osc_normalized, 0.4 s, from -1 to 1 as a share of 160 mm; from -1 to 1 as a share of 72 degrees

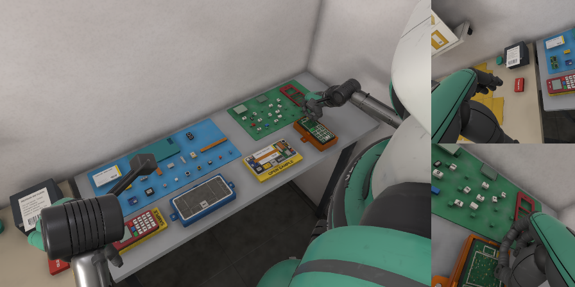R 305 -506 26, 1 0 -100, 83 -56 1, 0, tips 17 40 105, 20 51 107, 6 44 67, -10 40 59, -21 40 54. L 414 274 340, 0 0 -100, -100 0 0, 96, tips 15 12 123, 21 -106 124, 4 -106 125, -12 -107 122, -28 -104 102. Base. Camera 116 328 812, 39 -53 -75, -83 -55 -3

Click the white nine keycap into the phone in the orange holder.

[0.300, 0.167, 0.127, 0.002, 0.001, 0.049, 0.88, -0.006, -0.056, 0.009, -0.011, 0.070, 0.006, 0.000, -0.001, 0.024, 0.001, -0.001, 0.019, -0.003, -0.007, 0.028, 0.000, 0.000, 0.000, 0.000, 0.000, 0.000, -1.00, 0.000, 0.000, 0.000, 0.000, 0.000, 0.000, 0.000, 0.000, 0.000, 0.000, 0.000, 0.000, 0.000, 0.000, 0.000, 0.000, 0.000, 0.000]
